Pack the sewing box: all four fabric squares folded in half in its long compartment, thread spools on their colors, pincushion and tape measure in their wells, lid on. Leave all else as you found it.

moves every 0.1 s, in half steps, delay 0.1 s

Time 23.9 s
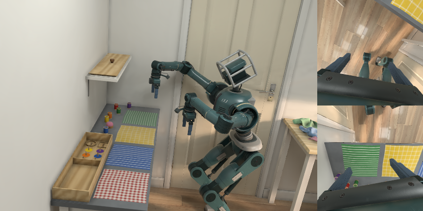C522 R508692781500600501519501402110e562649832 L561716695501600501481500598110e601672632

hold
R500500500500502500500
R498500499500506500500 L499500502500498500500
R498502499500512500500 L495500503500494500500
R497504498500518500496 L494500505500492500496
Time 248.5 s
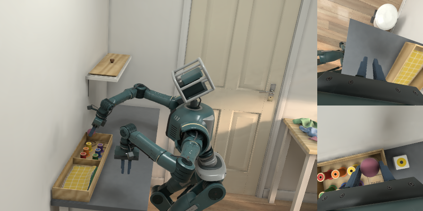C522 R415727680458591502505500600050e482672741 L478716567500600500400500498017e538680527

R498516499
R500518500
R500518500
R499520502
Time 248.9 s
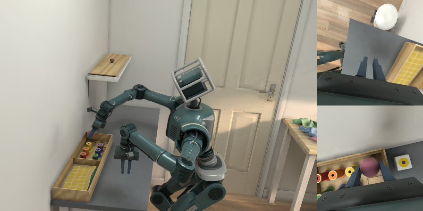C522 R415731680458591502505500600050e482674740 L478716567500600500400500498017e538680527

R500524500
R500524500
R500524500
R500522500
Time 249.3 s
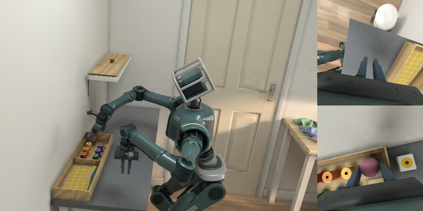C522 R415736680458591502505500600050e481677740 L478716567500600500400500498017e538680527

R500520500
R500518500
R500516500
R500512500
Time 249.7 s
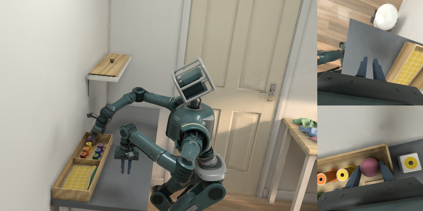C522 R415740680458591502505500600050e481679740 L478716567500600500400500498017e538680527

R500508500
R500504500
R500502500
hold
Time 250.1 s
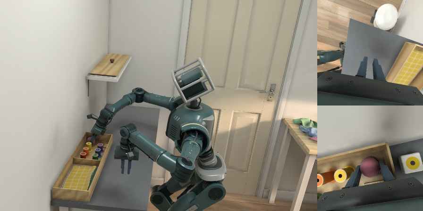C522 R415742680458591502505500600050e481679740 L478716567500600500400500498017e538680527

hold
R500500500500500500510
R500500500500500500509
hold
hold
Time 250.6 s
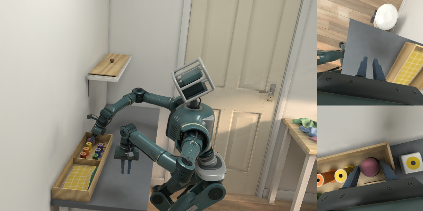C522 R415742680458591502505500600059e481679740 L478716567500600500400500498017e538680527

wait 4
R500498500
R500492500
R500484500
R500476500
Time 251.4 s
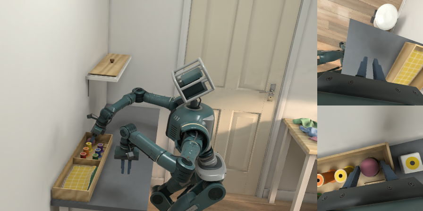C522 R415740680458591502505500600059e481678740 L478716567500600500400500498017e538680527

R500470500
R500466500
R500462500
R500460503e504472501
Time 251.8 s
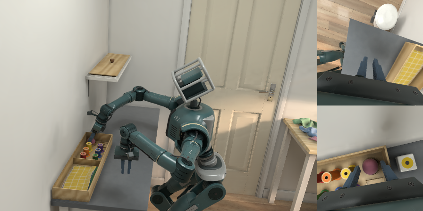C522 R415734680458591502505500600059e482675740 L478716567500600500400500498017e538680527

R503460512e509474512
R504464524
R505476532
R507490536500500500503
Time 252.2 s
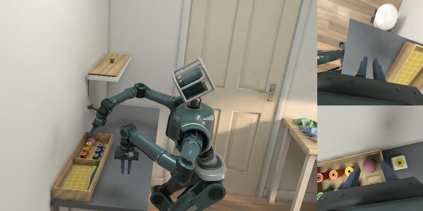C522 R416725684458591502505500600059e484671744 L478716567500600500400500498017e538680527

R510496539
R511500541
R511502544
R510504546501500498504
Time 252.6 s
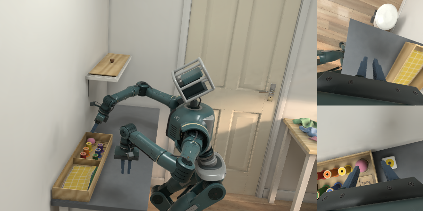C522 R418725693458591502505501600062e487671753 L478716567500600500400500498017e538680527

R508506545
R508508542500500500500
R505512536
R503516532
